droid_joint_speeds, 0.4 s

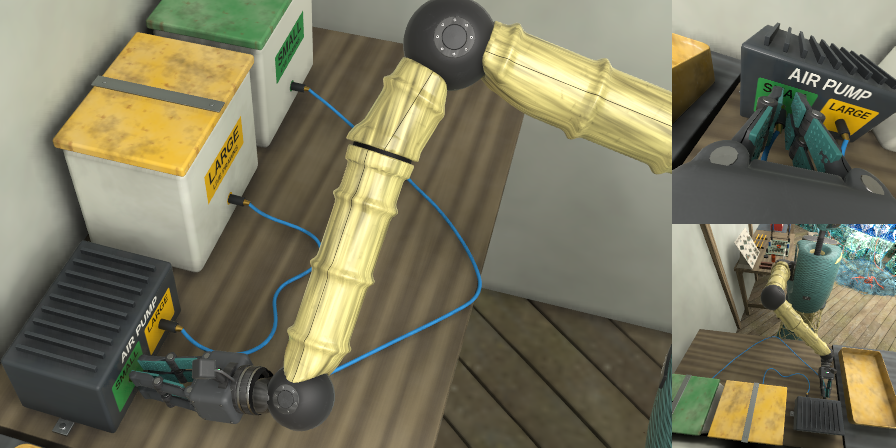R joints 108 -4 49 99 24 73 131, 824 224 872, 95 11 -29, 12 -99 0, 14. Torso joints 572. Base. Camera 302 726 1933, 29 -61 -74, -90 -43 0

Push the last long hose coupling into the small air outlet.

[-0.03, 0.00, -0.01, -0.12, -0.01, -0.11, -0.05, 1.00, 0.000, 0.000, 0.000, 0.000]
